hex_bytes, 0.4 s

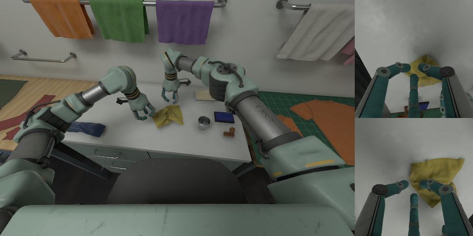R -31 486 519, 0 100 0, -44 0 -90, 29, tips 0 -22 147, 20 11 147, -20 12 147. L -157 478 395, 17 98 9, -43 -1 90, 18, tips 0 19 145, 14 -8 144, -14 -8 145. Base. Head 0 52. Camera 974, 0 79 62, 100 0 0

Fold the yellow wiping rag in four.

9478457858028037A7CB580080080080080080080080080076E75086A8148A76BBCC58008008008008008008087FA7F4800800800800800
